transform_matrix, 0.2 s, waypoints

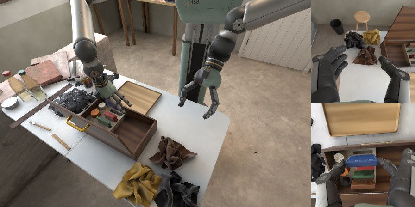R 478 -398 120, -14 3 -99, 30 95 -1, 73, tips 0 -50 145, 23 95 136, 0 41 146, -23 89 140. L 583 -3 279, 66 -27 -70, -37 -93 0, 79, tips 0 49 145, 23 -48 146, 0 -47 147, -23 -48 146. Base. Camera 978 -32 729, -65 -18 -74, -22 97 -4
right matrix: -0.944 0.298 -0.140 0.478 0.297 0.954 0.030 -0.398 0.142 -0.013 -0.990 0.120; gripper: 0.073; thumb: 0.000 -0.050 0.145; index: 0.023 0.095 0.136; middle: 0.000 0.041 0.146; ring: -0.023 0.089 0.140
left matrix: 0.652 -0.375 0.660 0.583 -0.261 -0.927 -0.269 -0.003 0.712 0.003 -0.702 0.279; gripper: 0.079; thumb: 0.000 0.049 0.145; index: 0.023 -0.048 0.146; middle: 0.000 -0.047 0.147; ring: -0.023 -0.048 0.146
base: 0.000 0.000 0.000

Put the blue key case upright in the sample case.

right matrix: -0.947 0.290 -0.138 0.478 0.287 0.957 0.041 -0.397 0.144 0.000 -0.990 0.106; gripper: 0.059; thumb: 0.000 -0.042 0.145; middle: 0.000 0.031 0.145
left index: 0.023 -0.047 0.147; middle: 0.000 -0.048 0.147
